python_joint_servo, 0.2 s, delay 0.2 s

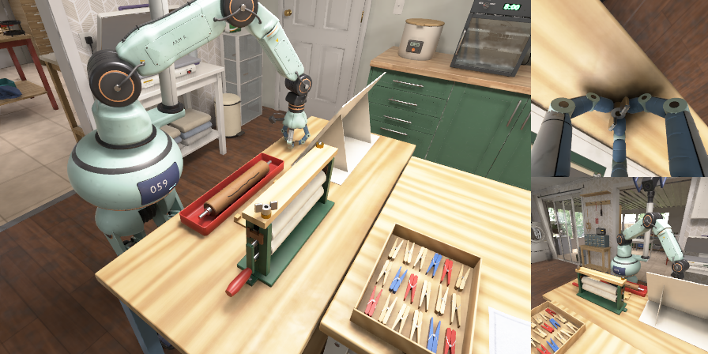R joints -62 57 84 -7 37 -37, 261 511 0, 0 0 -100, -24 97 0, 18, tips 0 -18 133, 14 8 133, -15 8 133. Torso joints 315. Base. Camera 754 -429 598, -45 68 -58, 83 56 2
arm.servo_j([-1.073, 0.988, 1.468, -0.114, 0.653, -0.648])
arm.gripper.move(0.018)
arm.move_thumb(0.000, -0.018, 0.133)
arm.move_index(0.014, 0.008, 0.133)
arm.move_middle(-0.015, 0.008, 0.133)
torso.move(0.315)
base.move(0.000, 0.000, 0.000)

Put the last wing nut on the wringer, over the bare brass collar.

arm.gripper.move(0.001)
arm.move_thumb(0.000, -0.014, 0.131)
arm.move_index(0.009, 0.005, 0.130)
arm.move_middle(-0.009, 0.005, 0.130)
